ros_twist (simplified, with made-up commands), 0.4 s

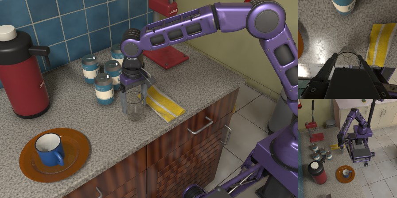R 421 -380 80, 1 0 -100, -100 -8 -1, 66. Camera 745 247 726, -39 -64 -66, -85 52 0

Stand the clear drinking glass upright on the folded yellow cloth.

twist: {linear: {x: -0.096, y: -0.021, z: -0.002}, angular: {x: 0.00, y: 0.00, z: 0.00}}
gripper: {position: 0.063}
